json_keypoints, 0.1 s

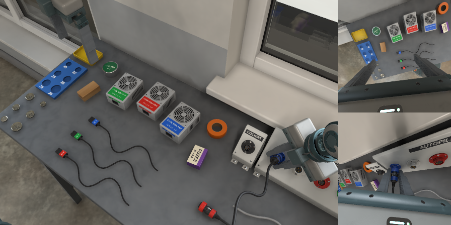R 672 -23 82, 2 42 -91, -29 -87 -41, 26. L 481 505 282, 0 0 -100, 0 -100 0, 128. Base. Camera 233 -140 858, 37 45 -81, 71 -70 -6
{"right": {"points": [668.9, -73.0, 191.2, 678.2, -3.0, 91.5, 665.1, -42.6, 73.0]}, "left": {"points": [481.2, 505.4, 402.2, 481.1, 431.3, 282.3, 481.0, 579.3, 282.1]}, "base": [0.0, 0.0, 0.000]}

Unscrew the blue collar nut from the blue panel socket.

{"right": {"points": [672.6, -56.0, 197.0, 673.3, -12.7, 84.6, 670.8, -31.9, 79.0]}, "left": {"points": [481.3, 505.1, 402.3, 481.1, 431.0, 282.4, 481.0, 579.0, 282.2]}, "base": [-0.1, 0.2, 0.000]}
